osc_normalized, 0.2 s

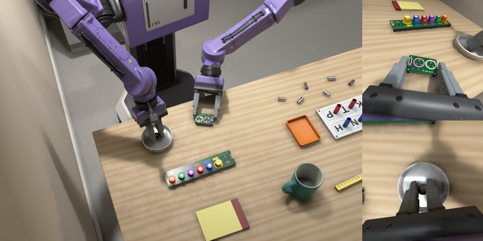R 517 -242 28, 35 2 -94, 6 -100 0, 19. L 511 -62 20, 74 -54 -41, -59 -81 0, 59. Camera 1129 -445 1096, -49 23 -84, 45 89 -2

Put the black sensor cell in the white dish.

[-0.001, -0.001, 0.003, 0.000, 0.000, 0.000, 0.24, 0.000, 0.000, 0.000, 0.000, 0.000, 0.000, -0.57]
